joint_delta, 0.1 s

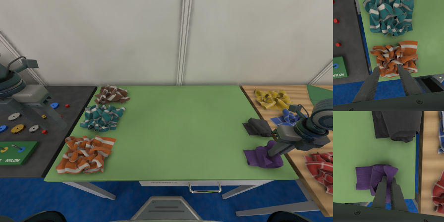R joints 85 92 -95 136 -98 84 -124, 351 -464 850, 0 -3 -100, -19 -98 3, 10. L joints 111 80 -94 134 104 -100 55, 390 407 999, 1 1 -100, 1 -100 -1, 50. Torso joints 643. Base. Head 0 48. Camera 131 0 1367, 67 0 -74, 0 -100 0

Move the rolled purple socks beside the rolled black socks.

R511415516549476618615495 B500500500
